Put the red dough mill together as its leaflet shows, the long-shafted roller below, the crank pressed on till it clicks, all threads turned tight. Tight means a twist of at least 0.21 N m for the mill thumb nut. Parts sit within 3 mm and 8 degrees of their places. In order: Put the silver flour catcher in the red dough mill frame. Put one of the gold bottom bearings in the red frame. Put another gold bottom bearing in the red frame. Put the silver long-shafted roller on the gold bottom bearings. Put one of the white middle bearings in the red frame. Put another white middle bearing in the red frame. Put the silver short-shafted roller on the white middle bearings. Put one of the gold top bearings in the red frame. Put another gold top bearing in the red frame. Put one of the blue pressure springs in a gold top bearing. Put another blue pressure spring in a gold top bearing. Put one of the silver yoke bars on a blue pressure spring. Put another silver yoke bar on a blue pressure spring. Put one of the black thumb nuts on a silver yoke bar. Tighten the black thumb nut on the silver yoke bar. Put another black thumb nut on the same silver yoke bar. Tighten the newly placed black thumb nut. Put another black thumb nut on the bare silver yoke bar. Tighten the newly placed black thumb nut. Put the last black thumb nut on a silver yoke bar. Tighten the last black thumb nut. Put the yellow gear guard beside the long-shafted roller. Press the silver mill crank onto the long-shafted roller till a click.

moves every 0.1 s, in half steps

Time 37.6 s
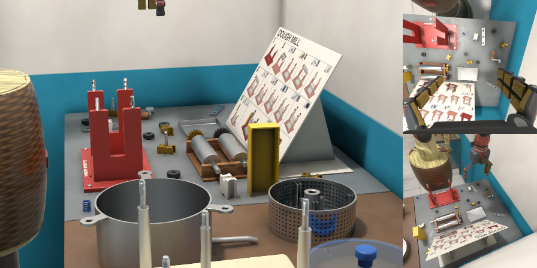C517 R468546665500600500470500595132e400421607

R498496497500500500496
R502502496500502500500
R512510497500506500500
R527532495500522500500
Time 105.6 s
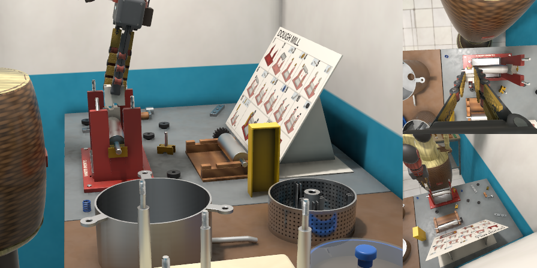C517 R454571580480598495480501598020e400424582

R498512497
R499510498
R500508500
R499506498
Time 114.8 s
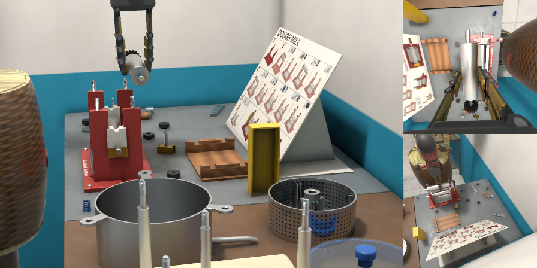C517 R459566604501600501402501480039e390421586

R416528487
R441562491
R471572494
R491560496500502500500
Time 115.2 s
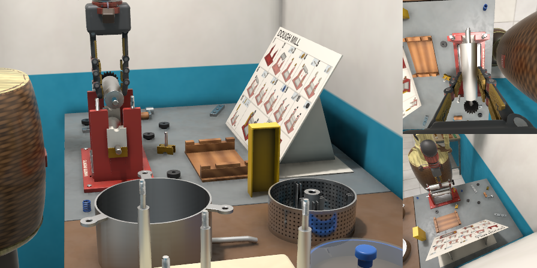C517 R449580603500600501402500480039e391423587

R498538497
R495518496500500500500
R495500496
R496492498
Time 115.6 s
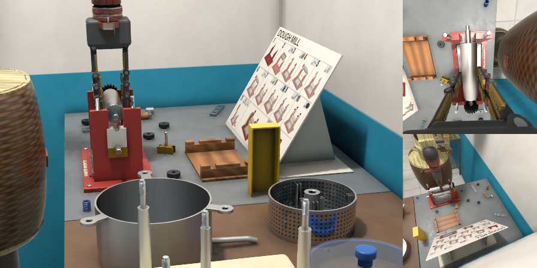C517 R448585602500600501402500480039e397426588

hold
hold
hold
hold
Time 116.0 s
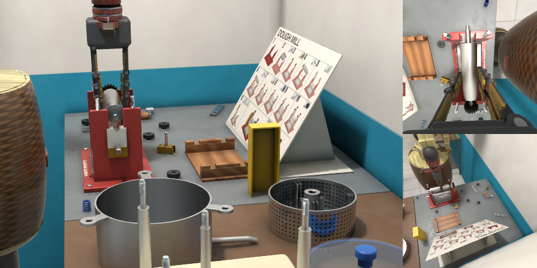C517 R448585603500600501402500480039e397426588

R501500497
R500510496
R500516496
R499514498
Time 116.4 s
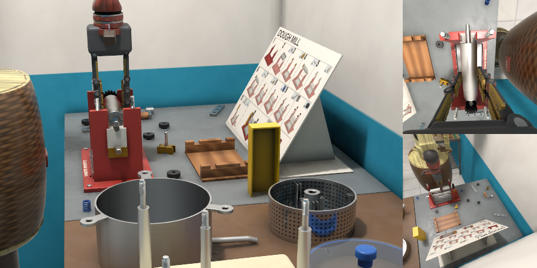C517 R449590602500600501402500480039e400428589

R499510498
R499504498
hold
hold
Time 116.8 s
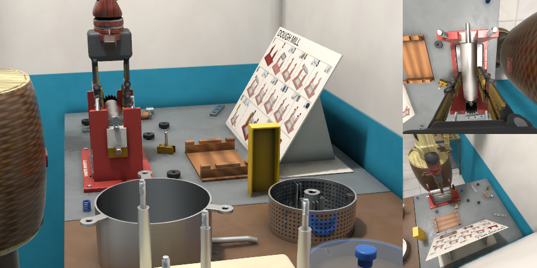C517 R449592602500600501402500480039e403429590

R499500498500500500512
hold
hold
hold
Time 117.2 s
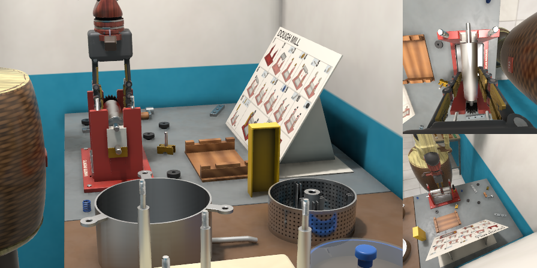C517 R449592602500600501402500480047e403429590

R496498498
hold
hold
hold
hold
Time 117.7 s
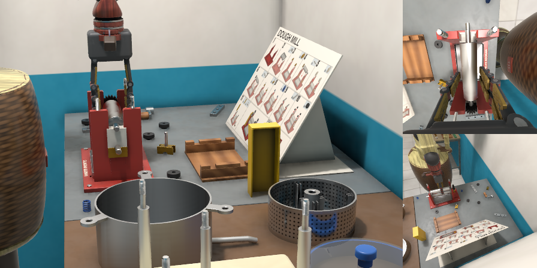C517 R449592602500600501402500480051e403429590

R499482498
R499464498500502500475
R504438502502514499500
R512420509500532500500
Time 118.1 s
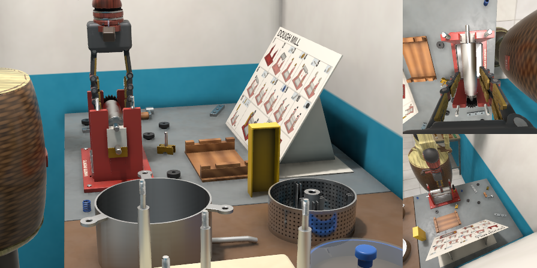C517 R449585603501600501401501484051e397426589

R525418522500556500500
R538430533498572501500
R545446541498580501500
R549460543500582500500
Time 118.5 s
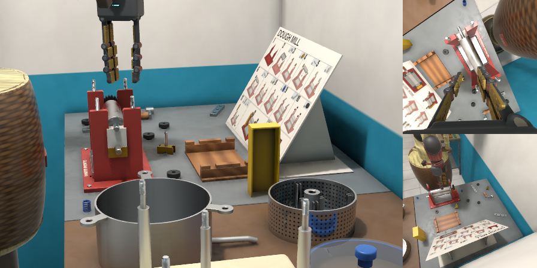C517 R456570609501600499405501532036e391422588

R548474541502582499500
R545486541503582501500
R545498541500582500500
R545512541500582500500
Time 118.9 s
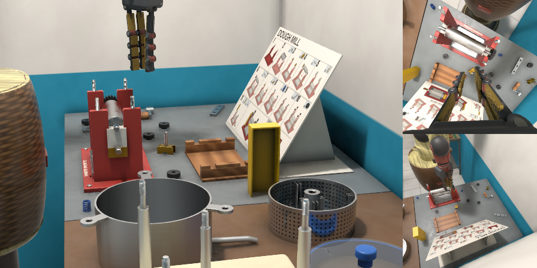C517 R467567618500600499441501581026e399423593

R541530538500582500500
R537546531502582499500
R529564525501580497500
R522578517501576497500
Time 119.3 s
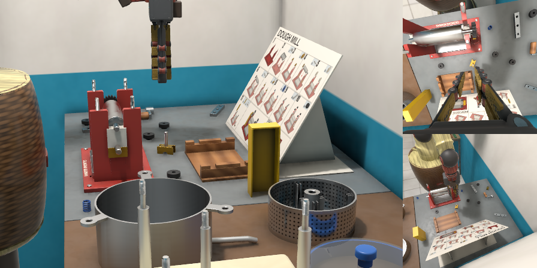C517 R475577626500600499497501600026e412430599

R513588511502558499500
R508592505502536499500
R502582499
R498566497501504497500
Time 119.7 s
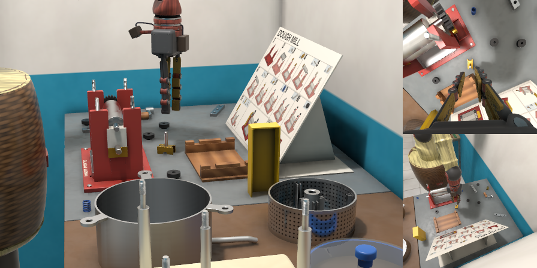C517 R478597628499600499527502596026e425440606

R495542496
R496524498
R499510498
hold
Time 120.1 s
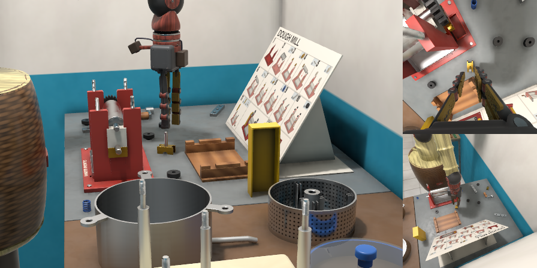C517 R477604628500600499527501596026e428444607

hold
hold
hold
R499504498502500499500
R499514498
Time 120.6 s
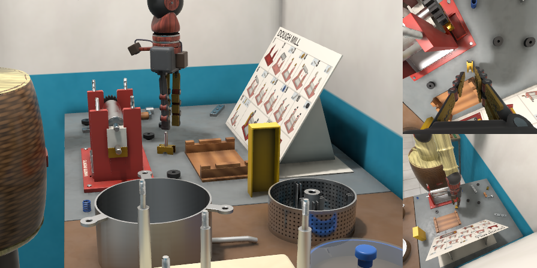C517 R477605628500600499527500596026e429445607

R498524497503498501500
R499528498
R498522497502500499500
R499512498
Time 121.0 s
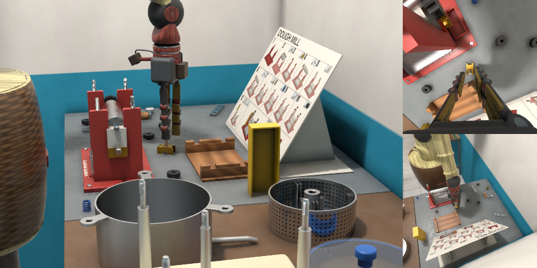C517 R477611628500600501527499596026e432448608

R499502498
hold
R498498497500500500474
hold
hold
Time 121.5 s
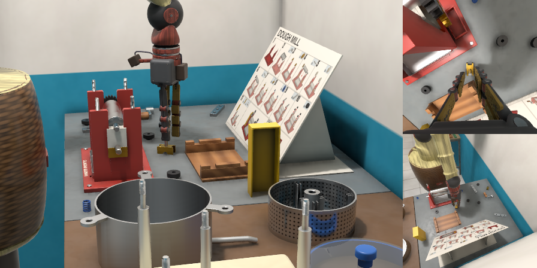C517 R477611628500600500527499596026e432449608

R499496498
hold
hold
hold
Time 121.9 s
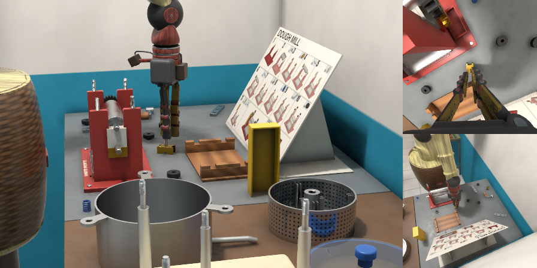C517 R477611628500600500527499596008e432449608

hold
hold
hold
hold
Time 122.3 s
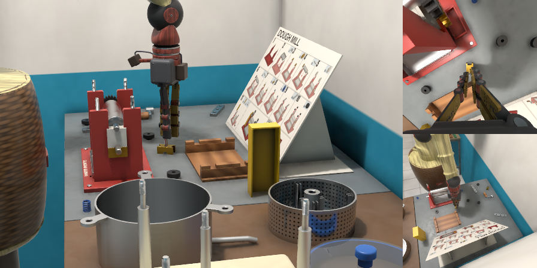C517 R477611628500600500527499596007e432449608

hold
R499480498
R499458498
R499426498500498500500
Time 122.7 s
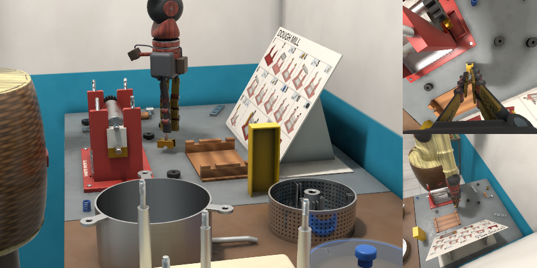C517 R477606628500600500526499596007e430446607

R496402498500494500500
R496388498500486500500
R491386496501480502500
R485388495501476502500
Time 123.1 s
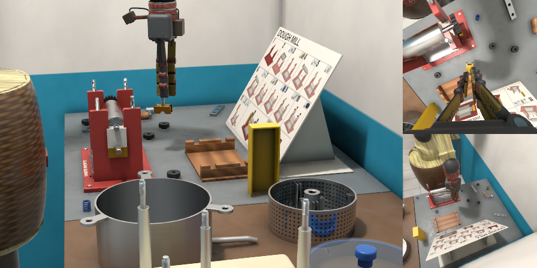C517 R476583628501600501515499599007e417433602

R480388493499474503500
R469390491498472501500
R456396489500470500500
R437412484501472502500
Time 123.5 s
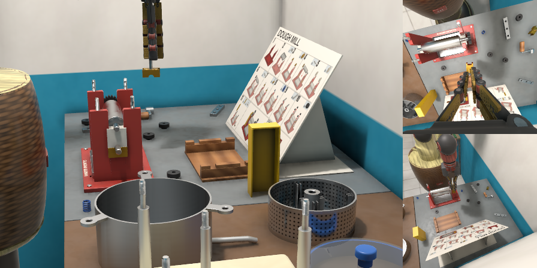C517 R468561626501600501495499600007e398423594

R418434479499474503500
R407474476499478503500
R407512476499484503500
R431542483499490503500
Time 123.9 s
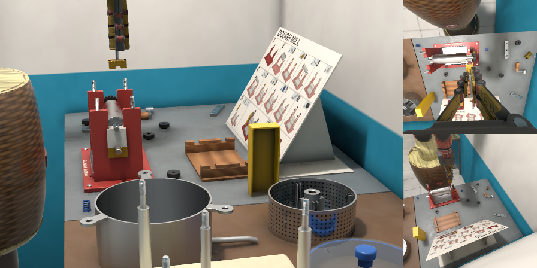C517 R449558622500600501481499598007e381418587

R461554489
R483546494
R493528497
R498510497
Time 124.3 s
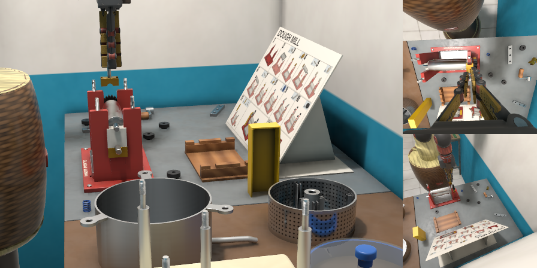C517 R446567622499600500480499598007e384420589

hold
hold
hold
R499496498
hold
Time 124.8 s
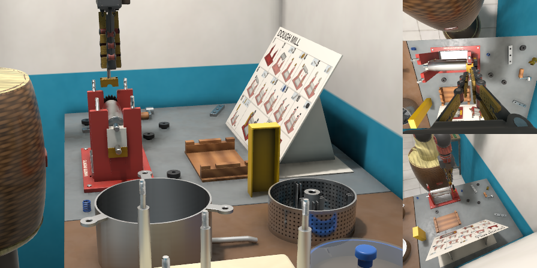C517 R446567621500600501480499598007e384420589

hold
R498502497
R498508497
R499510498
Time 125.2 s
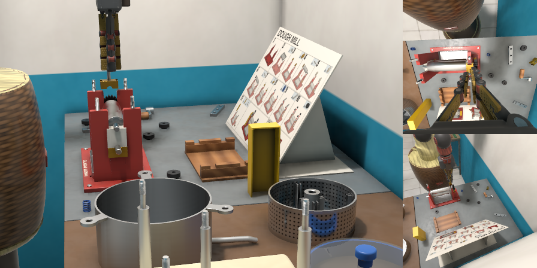C517 R446569621500600501480499598007e385421589

R501510497
R499508498
R498506497
R498500497499500498500
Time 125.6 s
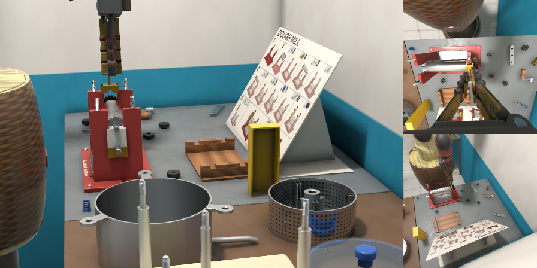C517 R446571621500600500480500598007e387421590

R498498497
hold
hold
R499508498
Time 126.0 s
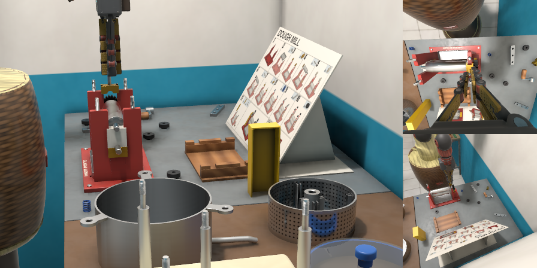C517 R446571621500600500480500598007e387421590

R499522498
R499530498
R498530497
R498522497
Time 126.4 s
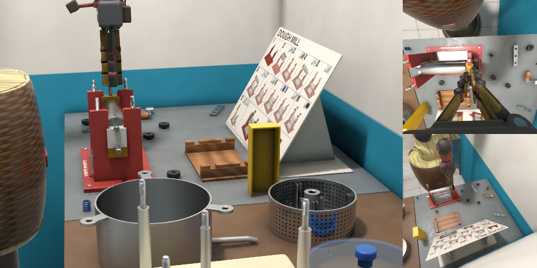C517 R446578621500600500480500598007e392424593

R498512497
hold
hold
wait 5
R498498497500500500511
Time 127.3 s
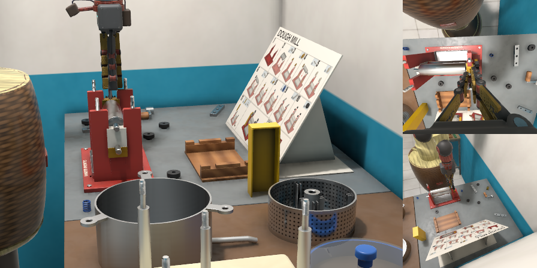C517 R446579621500600500480500598007e393424594

hold
hold
hold
hold
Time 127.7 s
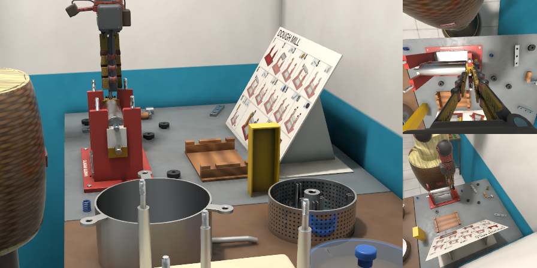C517 R446580621500600500480500598018e393424594

hold
hold
hold
R498480497
R498464501502498499508
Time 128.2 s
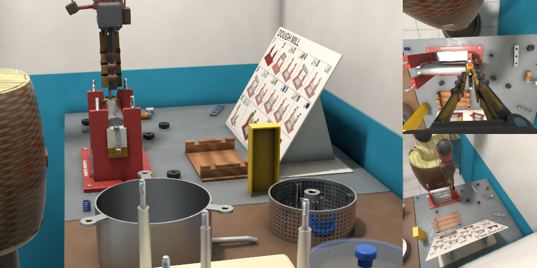C517 R446577621500600500480500598018e392424593

R494458529502488499500
R489464560502472499500
R488482589501450497500
R483502601502432496500
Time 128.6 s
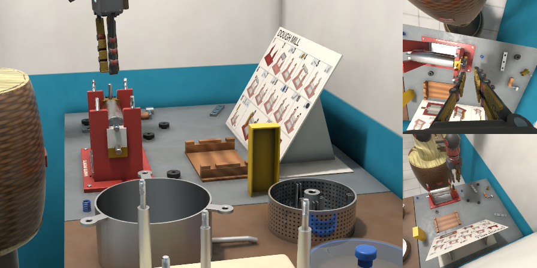C517 R444572636502600501454500589025e389422594

R484512602504422495500
R483514596507416496500
R483514589508414498500
R485514584509414499500
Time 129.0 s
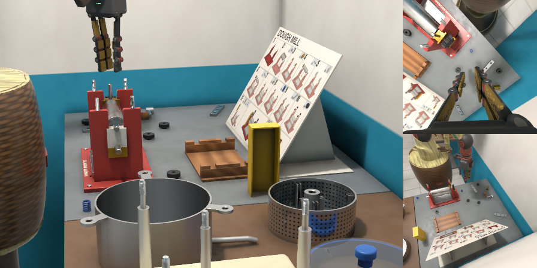C517 R441576656503600505412500547026e392425604

R485516581509412499500
R485518581509412499500
R484520582509414499500
R485522584510414501500
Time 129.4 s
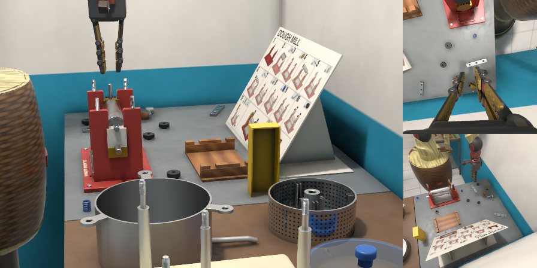C517 R438580674498599510401500485026e397430614

R486524585509412504500
R484528586509414504500
R484532591508416505500
R482538595508420505500
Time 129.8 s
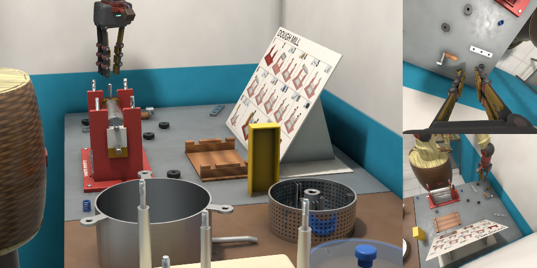C517 R435587694488599510429498430026e403438628

R484546594507434503500
R483552585505450504500
R487554564504472502500
R491554540
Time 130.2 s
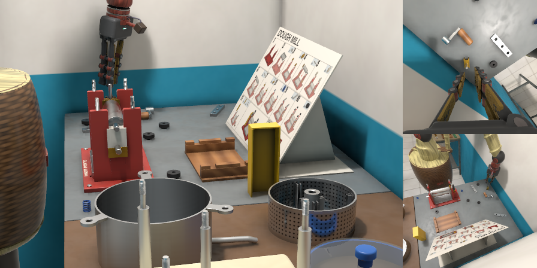C517 R432598711483598507453498412026e407451643

R496542516
R499526503
R501512497
hold
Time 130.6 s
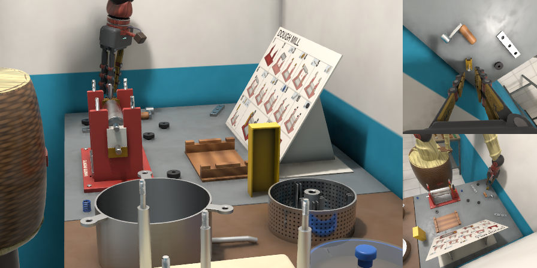C517 R432604712484598508453499412026e409456647

hold
hold
R499506498502500499500
R497514499501500497500
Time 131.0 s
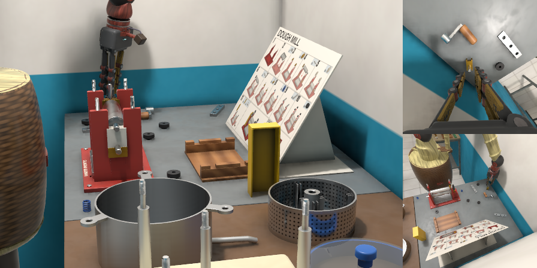C517 R432605712484598508453500412026e409456648

R496524498501500497500
R497526499
R499522498
R499512498
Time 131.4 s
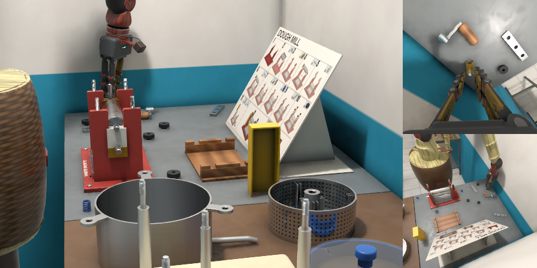C517 R432611713485599508453500412026e409460650

hold
R498498497
R498496497502500499474
hold
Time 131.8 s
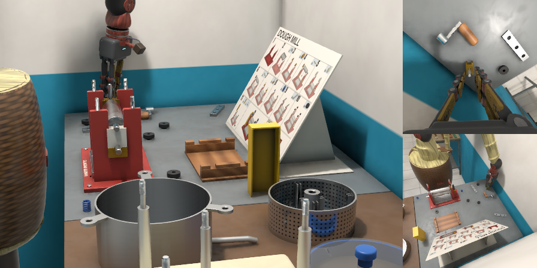C517 R432611712485598509453501412026e410460650

R499498498500500500500
hold
hold
hold
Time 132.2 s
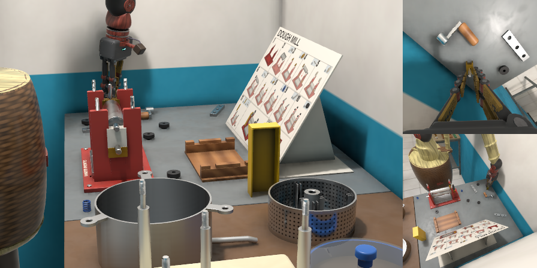C517 R432612713485598509453501412015e410460650

hold
hold
hold
hold
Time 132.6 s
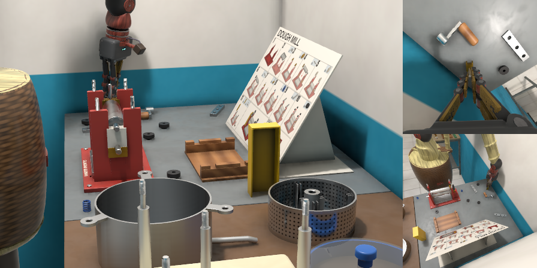C517 R432612712485598509453501412007e410460650

hold
hold
R498480497
R499460494500502500500
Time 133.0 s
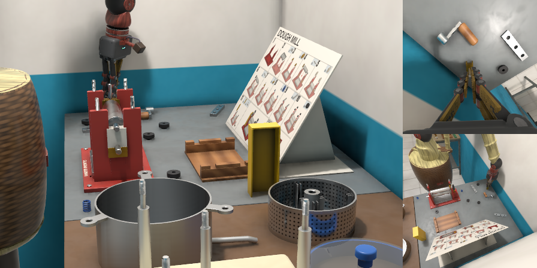C517 R432609712485598509453501412007e409460650

R501430486500510500500
R503410473500520500500
R507402454500532500500
R510408438500540500500
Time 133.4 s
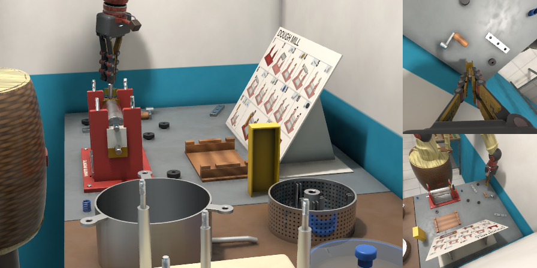C517 R433592705487598512438502422007e405447639

R513418427498548501500
R514428417498552501500
R515436412498556501500
R514442406497560499500
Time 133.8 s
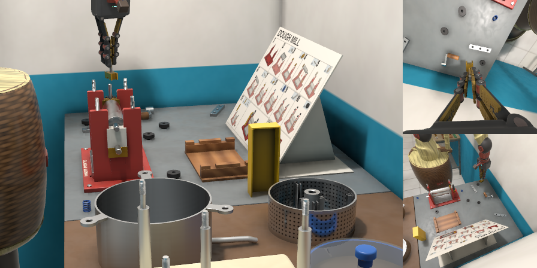C517 R436577688492598517412501452007e399434621

R514448403497564499500
R515452400498566501500
R517456399498568501500
R518460396497570499500
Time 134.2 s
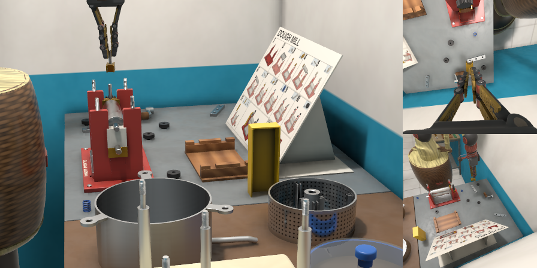C517 R439568667501598518400501498007e390425603

R519464395497570499500
R518468394498570501500
R518470394498570501500
R518472394496568500500
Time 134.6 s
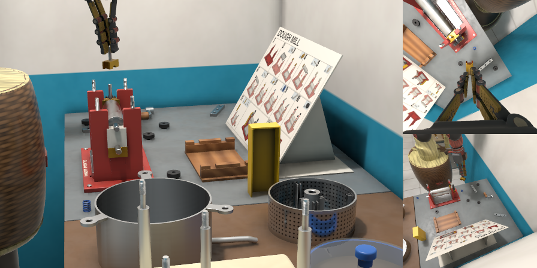C517 R443562645509598516412500548007e380420589

R517474392496566500500
R519476391497564499500
R518480389497562499500
R518484389497560499500
